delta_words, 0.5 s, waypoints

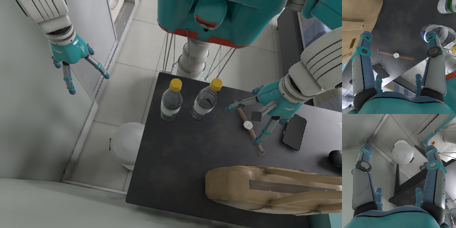R -214 447 322, 0 100 0, 98 0 -18, 126, tips 0 -73 123, 72 0 123, 0 72 123, -72 0 123. L 265 386 175, 0 100 1, -98 0 18, 126, tips 0 73 123, 73 0 123, 0 -73 123, -73 0 123. Camera 1348, 10 91 40, 99 -11 0

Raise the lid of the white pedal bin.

R down 34 tipaway 0 L down 34 tipaway 0
